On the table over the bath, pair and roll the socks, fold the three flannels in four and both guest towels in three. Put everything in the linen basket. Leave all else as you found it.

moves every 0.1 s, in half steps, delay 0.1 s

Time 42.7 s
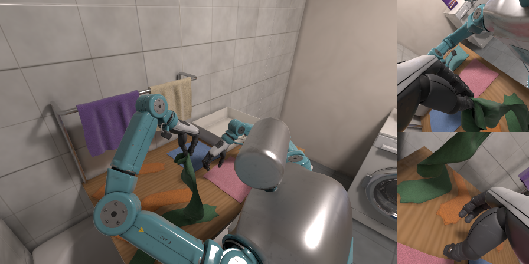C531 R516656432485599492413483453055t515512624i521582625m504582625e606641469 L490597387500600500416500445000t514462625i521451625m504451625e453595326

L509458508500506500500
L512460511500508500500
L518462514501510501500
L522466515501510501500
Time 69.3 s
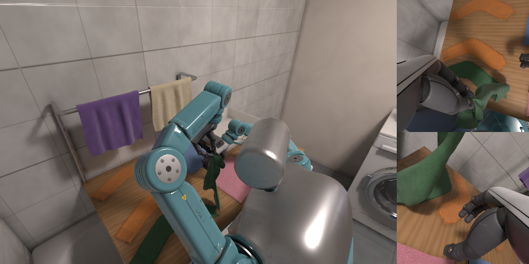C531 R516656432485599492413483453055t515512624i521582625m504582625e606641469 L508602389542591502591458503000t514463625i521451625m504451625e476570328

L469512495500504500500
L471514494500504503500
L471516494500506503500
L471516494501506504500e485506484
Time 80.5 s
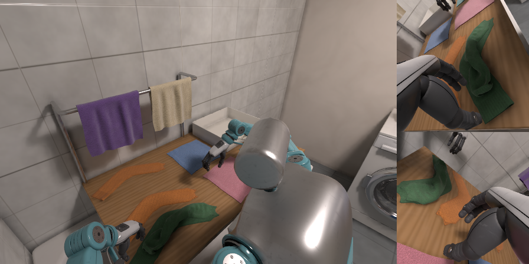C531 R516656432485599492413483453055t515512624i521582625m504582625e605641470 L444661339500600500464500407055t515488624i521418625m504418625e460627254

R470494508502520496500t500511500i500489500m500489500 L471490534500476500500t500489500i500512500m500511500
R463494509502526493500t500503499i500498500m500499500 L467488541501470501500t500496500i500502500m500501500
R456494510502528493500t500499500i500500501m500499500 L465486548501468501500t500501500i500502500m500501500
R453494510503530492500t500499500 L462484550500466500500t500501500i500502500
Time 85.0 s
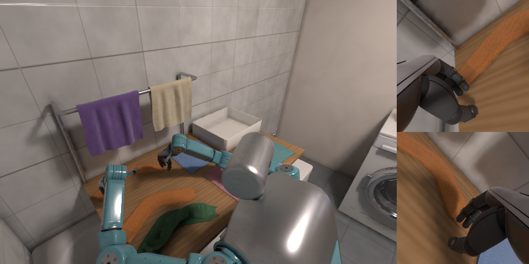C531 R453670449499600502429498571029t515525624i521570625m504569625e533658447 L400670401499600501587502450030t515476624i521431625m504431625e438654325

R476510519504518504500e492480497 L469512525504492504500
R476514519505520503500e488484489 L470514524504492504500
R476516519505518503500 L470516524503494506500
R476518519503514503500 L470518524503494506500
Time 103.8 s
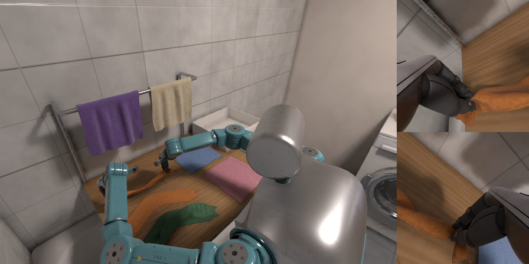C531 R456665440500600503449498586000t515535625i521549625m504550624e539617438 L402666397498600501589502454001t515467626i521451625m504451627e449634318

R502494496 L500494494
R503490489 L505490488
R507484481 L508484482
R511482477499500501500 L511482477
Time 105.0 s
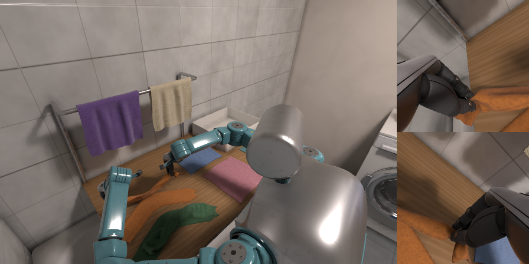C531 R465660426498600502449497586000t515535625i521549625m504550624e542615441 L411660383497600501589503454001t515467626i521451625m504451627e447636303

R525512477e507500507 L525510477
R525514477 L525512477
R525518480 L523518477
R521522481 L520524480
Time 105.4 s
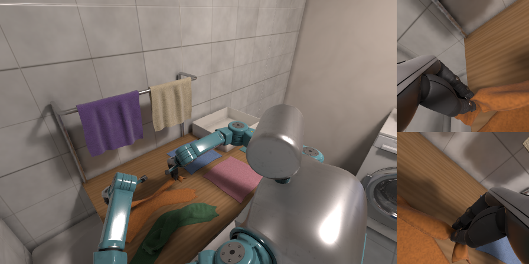C531 R470663422498600502449497586000t515535625i521549625m504550624e543616442 L416663378498600502589503454001t515467626i521451625m504451627e448638296

R518526484 L517528483
R518528484 L517528483e504502475
R518528484 L517526483
R519526483 L517526483
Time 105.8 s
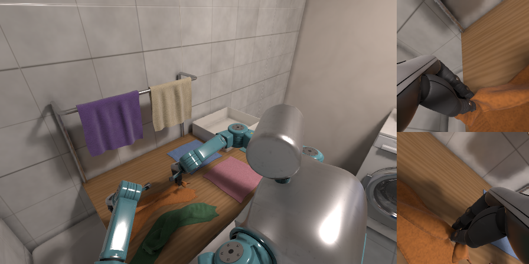C531 R474669418498600502449497586000t515535625i521549625m504550624e544619443 L420669374498600502589503454001t515467626i521451625m504451627e449639291

R519526483 L517528483
R518528484 L517528483
R516530485 L517528483
R515528487 L514528485
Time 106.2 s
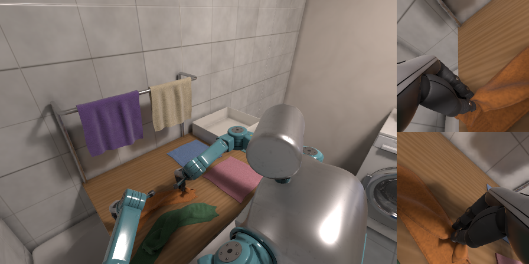C531 R478675415498600502449497586000t515535625i521549625m504550624e544623443 L424675370498600502589503454001t515467626i521451625m504451627e451641286

R513528488 L512528489
R509526492 L509526492
R506520495 L506520495
R504514496e500500500 L504514496
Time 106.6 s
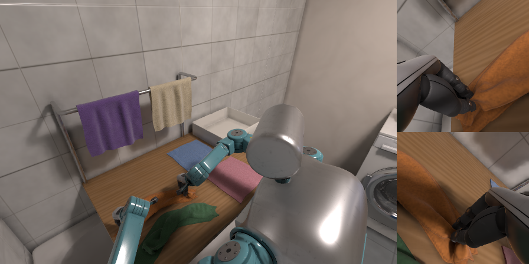C531 R480680413498600502449497586000t515535625i521549625m504550624e545626443 L426680369498600502589503454001t515467626i521451625m504451627e452643283

hold
L500502500
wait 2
Rm500498499 Lm500506497
R501502501t501507498i500501500m500505501 Lt501490497i500498500m500498498
R500502503t501491499i500518502m500519501 L500502500t501506499i500480503m500485500
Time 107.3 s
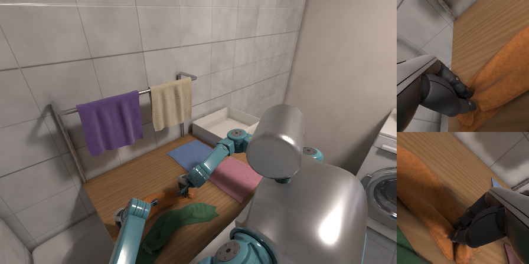C531 R480681413498600502449497586000t515535625i522549625m504550625e544626443 L426681368498600502589503454001t515467626i521451625m504450627e452643283

R501502504t501480499i500528501m500523501 Lt500518499i500473501m500475500
Rt500478500i499525500m500517500 Lt500521499i500472498m500474499
R500502503t500486500i499516498m500513500 Lt500514499i500484497m500484498
Lt500505500
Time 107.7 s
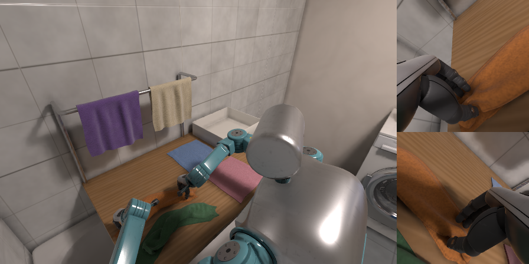C531 R481681413498600502449497586042t515517625i521575626m504573625e545626443 L426681368498600502589503454044t515483625i521425626m504424626e452643283

Lt500501500m500499500
hold
hold
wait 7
R500486500 L500486500
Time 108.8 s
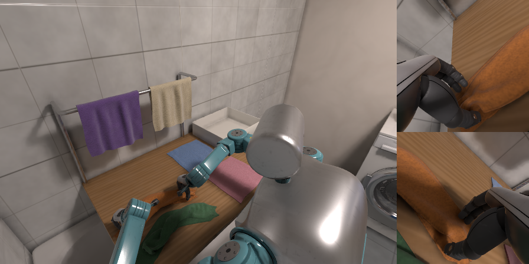C531 R481681413498600502449497586050t515514625i521579625m504579626e545626443 L426681368498600502589503454050t515486624i521421626m504421625e452643283

R500470500 L500470500
R500458500500496500500 L500458500500504500500
R501454501500490500500 L500454500500508500500
R504462502500478500500 L499458499500516500500
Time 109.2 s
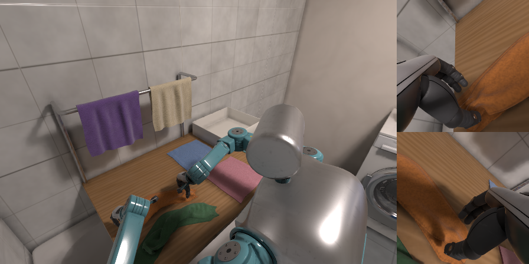C531 R481675413498600502447497585050t515514625i521580625m504579626e546622444 L426675368498600502588503452050t515486624i521421626m504421625e451640283

R505470503499470499500 L499466499497522500500
R511476506499466499500 L499472499499524499500
R515480508499466499500e536480532 L499474499500524500500
R516480509500466500500e541480533 L500476497500524500500
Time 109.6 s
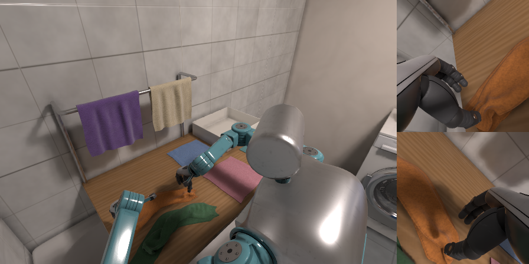C531 R482668414499600501430498571050t515514625i521580625m504579626e552618451 L426667368498600502579502439050t515486624i521421626m504421625e451637281

R521482511500464500500e543486534 L499478496499524499500
R525486513499464499500e550492535 L497482497499524499500
R527488516499466499500e555494534 L497484497500526500500
R533490516499466499500e559496533 L497486494500526500500
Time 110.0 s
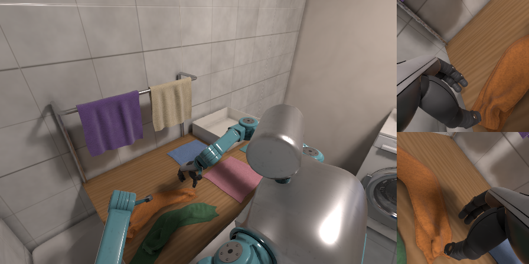C531 R487665417499600501414499550050t515514625i521580625m504579626e562616458 L425663368499600501567501426050t515486624i521421626m504421625e451634278

R534494517499466499500e561498532 L497490494499524499500
R533496519499470499500 L497494497499520499500
R529496517499474499500 L497496497499518499500
R525498513499480499500 L499496496500514500500
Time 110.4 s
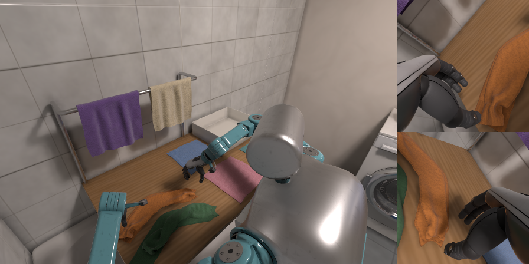C531 R494664420499600500404499529050t515514625i521580625m504579626e574616463 L425661367500600500553500415050t515486624i521421626m504421625e451633277

R518500508500486500500 L499498496500510500500
R510500505500492500500
hold
hold
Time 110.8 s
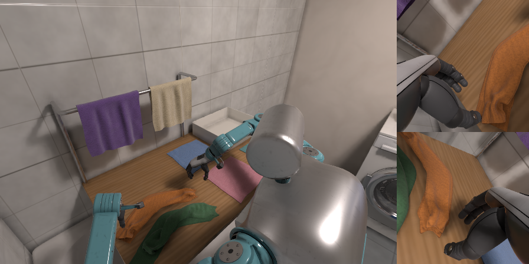C531 R498663422499600500402499519050t515514625i521580625m504579626e579616465 L425661366500600500548500412050t515486624i521421626m504421625e451633276

hold
R495504497500496500500 L500500503500508500500
R489506494500492500500 L498498504500516500500
R484510491499488501500 L497496505500524500500
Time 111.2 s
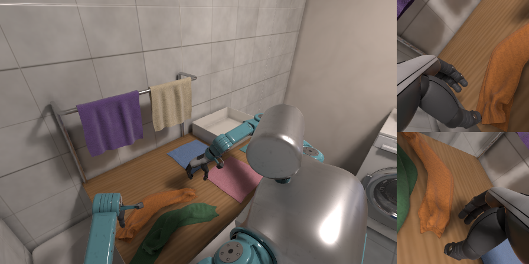C531 R496664421500600500401500517050t515514625i521580625m504579626e578616464 L425661366500600500543500410050t515486624i521421626m504421625e451633277

R481512490500484503500 L497494505500528500500
R479514489500482503500 L495492507500532500500
R479514489500482503500 L495492507501534499500
R482516489500480503500 L497494508501534499500
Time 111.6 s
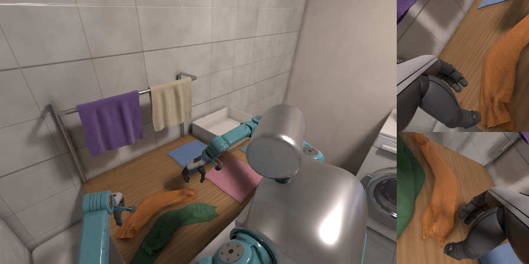C531 R492667419498600500400498504050t515514625i521580625m504579626e576618464 L424659368500600501521500402050t515486624i521421626m504421625e450633279

R484516491500480503500 L495494507500534500500
R485516492500482503500 L498494507500534500500e492494524
R486518494500482503500 L495494507500534500500
R486518494500484503500e496504498 L495494507500534500500
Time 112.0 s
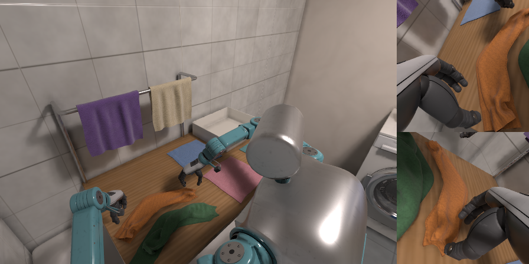C531 R489670417496600499401496490050t515514625i521580625m504579626e574621463 L423658369500600501496501400050t515486624i521421626m504421625e449632284

R489518494500488503500 L498494507500534500500
R489518494500492503500 L498492507499534501500
R490520495500494503500 L498492507499534501500
R492520497500494503500 L497494508500534500500
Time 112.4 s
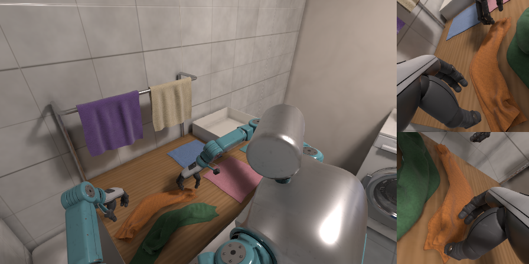C531 R486674416494600499402494483050t515514625i521580625m504579626e573623462 L423656371500600500470500405050t515486624i521421626m504421625e447632292

R493522495499494501500 L497494508500534500500
R495522497500496500500 L498492507500534500500
R497522500500496500500 L497494505500534500500
R500520500 L494494505500530500500
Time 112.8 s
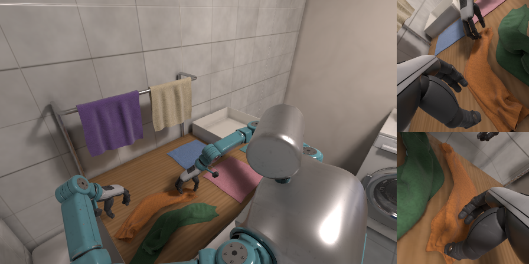C531 R485679415494600498402494479050t515514625i521580625m504579626e572625462 L422655372501600501447501415050t515486624i521421626m504421625e446630301

R500520500 L494494505499526501500
R500514500 L496494504499520501500
R500510500 L497496503500514500500
R500506500
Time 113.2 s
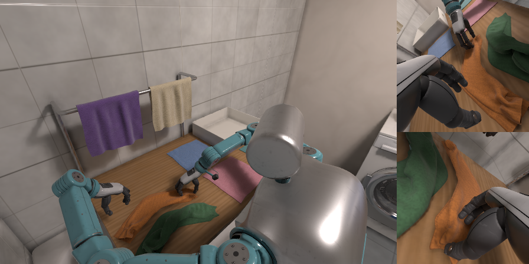C531 R485682415494600498403494479050t515514625i521580625m504579626e572627462 L421654373501600500434501425050t515486624i521421626m504421625e446627307

hold
hold
R497502500t500506500i500495500m500495500
R496502498
R493502498t500506500i500495500m500495500
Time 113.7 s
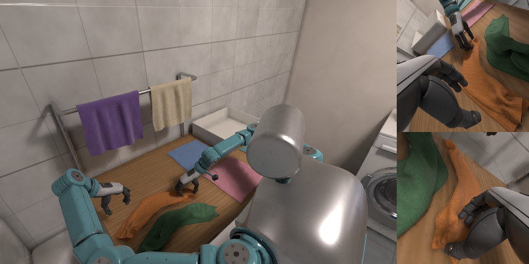C531 R484682415494600498403494478043t515517625i521576625m504575626e571627461 L421654373501600500434501425050t515486624i521421626m504421625e446627307

R493502498t500505500i500495500m500494500
R494502500t500505500m500495500
R494502500t500505500i501496500m500495500
R493500498500500497500t500505500i501496500m500494500
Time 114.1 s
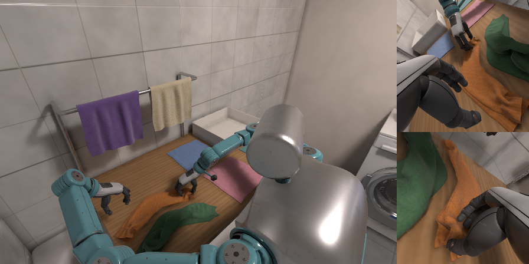C531 R483682415494600498403494479033t515523625i521571625m504570626e570628461 L421654373501600500434501425050t515486624i521421626m504421625e446627307

R493500498t500505500i500496500m500494500
R493502498t500506499i500496500m500494499
R494502500t500506499i500496500m500494499
R496502498t500505500i500496500m500495500
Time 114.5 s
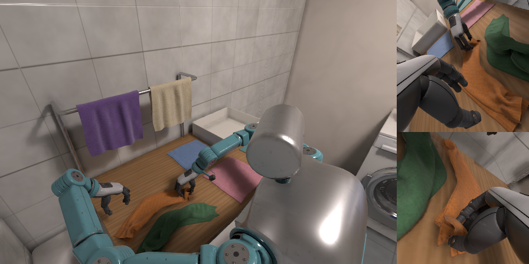C531 R482682415495600498402495479020t515529624i521565625m504563625e569627460 L421654373501600500434501425050t515486624i521421626m504421625e446627307

R494500500501500499500i500496500m500495500
R494500500t500503500i500496500m500495500
R493502498t500505500i500496500m500495500
R493502498i500496500m500495500
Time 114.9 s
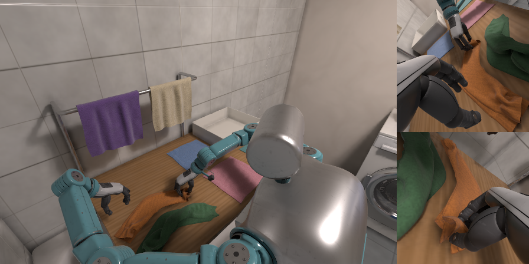C531 R480682414496600499402496478011t516533625i521560625m504557625e567627459 L421654373501600500434501425050t515486624i521421626m504421625e446627307

R494502500499500499500t499505500i500496500m500495500
R494502500t499506500i500496500m500495500
R494502500t499506499i500496500m500494499 L500500500
R496502498501500499500t500508499i500495500m501494499
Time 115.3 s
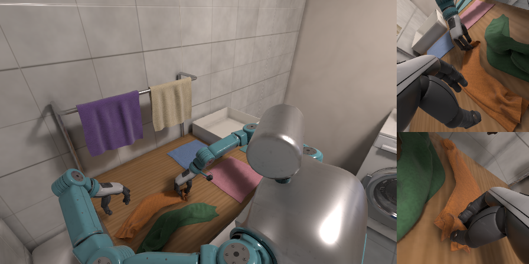C531 R479682414496600499402496478003t516536625i521556625m503552626e566627459 L421654373501600500434501425050t515486624i521421626m504421625e446627307

Rt500503499i500495500m501494499
Ri500494500m500499500
Ri500493499m500500499
Rt499508498i500497499m500498499
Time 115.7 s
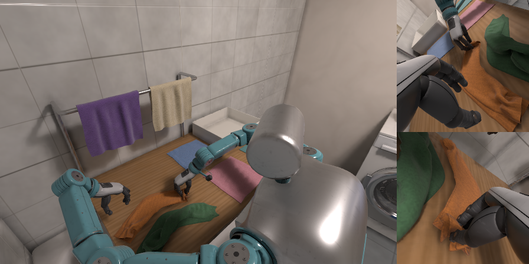C531 R479682414497600499402497478002t516534626i522552626m504551626e565627459 L421654373501600500434501425050t515486624i521421626m504421625e446627307

Rt500512497i499496498m500496498
Rt500516495i499494497m500494498
R501502501500500497500t501518495i499493497
R499500501502500493500
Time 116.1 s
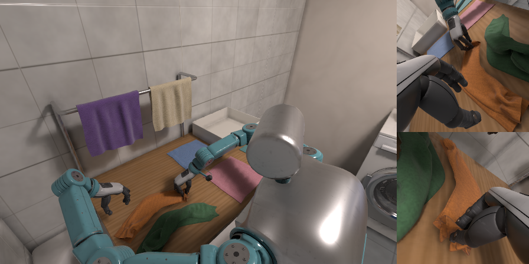C531 R479682414497600499402497478001t515534626i521550625m503550626e565627458 L421654373501600500434501425050t515486624i521421626m504421625e446627307

R497498500502500487500m501494497
R494494500504500483500t501519494
R494492500505500479500i499493497e464472481
R493492498507500475500
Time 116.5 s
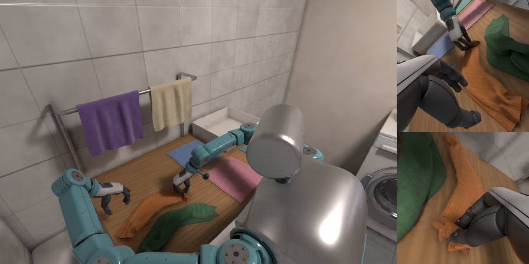C531 R479681414509600502403510479000t515534626i521550625m503549626e560623456 L421654373501600500434501425050t515486624i521421626m504421625e446627307

R492490500506500473500
R490490498506500473500
R490492498507500475500
R489492497507500475500
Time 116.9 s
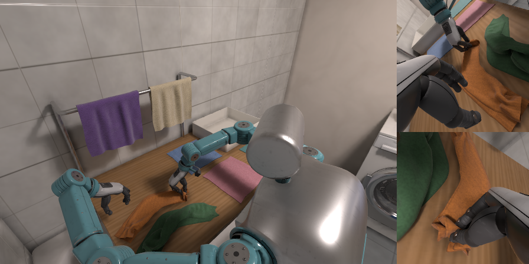C531 R477679414529596506407529479000t515534626i521549625m504549626e550619449 L421654373501600500434501425050t515486624i521421626m504421625e446627307

R489494497506500473500m501495498
R486494496506500473500
R483496496506500476500
R480498496506500476500
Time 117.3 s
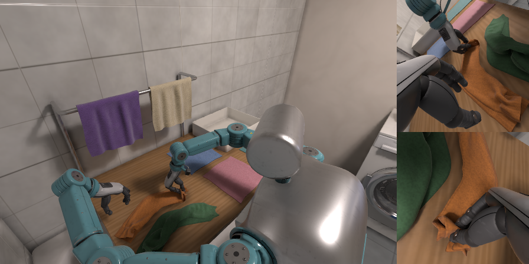C531 R475678413547588510414548481000t515534626i521549625m504549626e541617439 L421654373501600500434501425050t515486624i521421626m504421625e446627307

R480498496507500478500
R479500495505500485500
R482504495503500492500e477514456
R486504496
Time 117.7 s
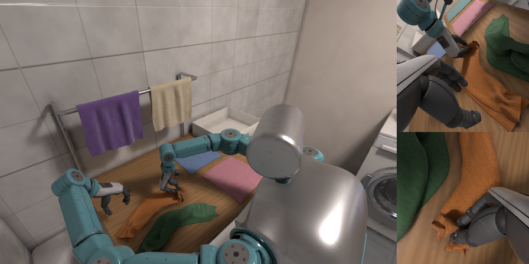C531 R472677412557581512421558483000t515534626i521549625m504548626e533619427 L421654373501600500434501425050t515486624i521421626m504421625e446627307

R490504498
hold
R500500500
hold
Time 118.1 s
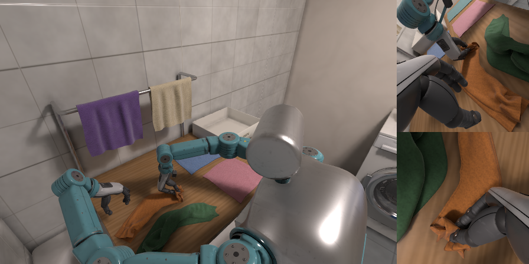C531 R470678412557581512421559483000t515534626i521549625m504548626e531619425 L421654373501600500434501425050t515486624i521421626m504421625e446627307

hold
hold
R494500500498500504500t501518495i500495498m500496498
R490500498497500511500t500507497i501506501m500506500
R490500498496500517500t500492499i501518502m500517501
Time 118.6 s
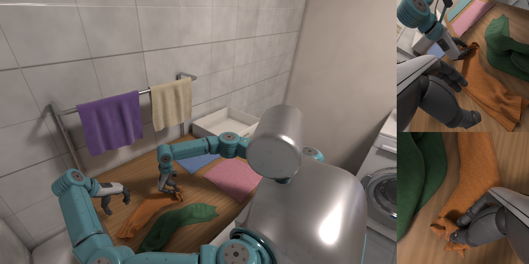C531 R470678412555582512420557482000t515534626i521549625m504549626e532619426 L421654373501600500434501425050t515486624i521421626m504421625e446627307

R490498498496500517500t500483498i500521500m500529501
R490500498496500514500t500481499i499522499m500521499
R490500498496500514500t500488499i500514498
R492500497496500517500t500496500i500507499
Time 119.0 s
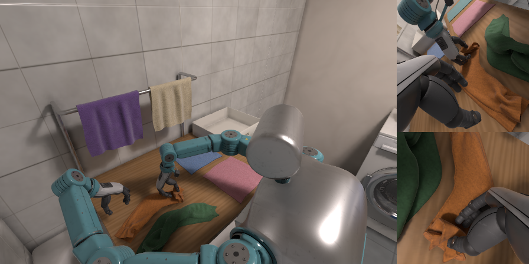C531 R467678411545589510414546481040t515519624i521573626m504575626e535620431 L421654373501600500434501425050t515486624i521421626m504421625e446627307

R493500498496500517500
R492500500496500517500
R490500498495500515500
R493502498495500515500
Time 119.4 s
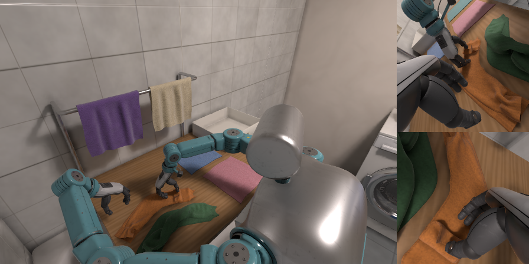C531 R465678411534594508408535480045t515517624i521577625m504576625e539621437 L421654373501600500434501425050t515486624i521421626m504421625e446627307

R493502498496500517500
R493502498498500515500
R493502498496500514500
R493502498495500515500
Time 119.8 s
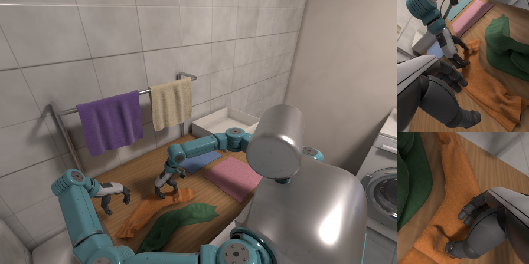C531 R463679410523597505405524479045t515517624i521577625m504577625e542623440 L421654373501600500434501425050t515486624i521421626m504421625e446627307

R494502500496500517500
R494504500498500515500
R494504500496500514500
R496502498498500510500
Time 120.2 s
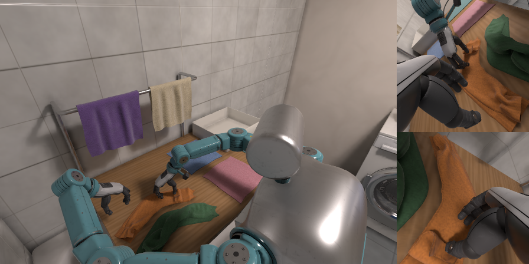C531 R461679410512599503403512479045t515517624i521577625m504577625e545625444 L421654373501600500434501425050t515486624i521421626m504421625e446627307

hold
hold
hold
R501488501499500501500e504488504
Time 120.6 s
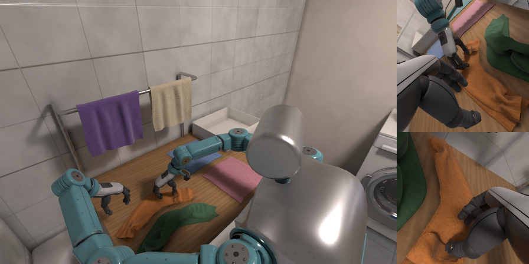C531 R460679410509600502403509479045t515517624i521577625m504577625e546625444 L421654373501600500434501425050t515486624i521421626m504421625e446627307

R504474502497500505500
R510462502497500511500
R520458504498500513500
R534462508498500510500
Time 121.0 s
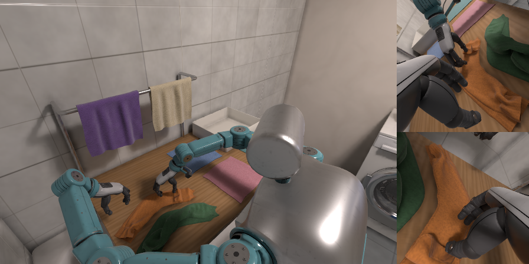C531 R462673410503600500402503479045t515517624i521577625m504577625e550622449 L421654373501600500434501425050t515486624i521421626m504421625e446627307

R543472509
R550482511
R555490513
R557496513500500500500
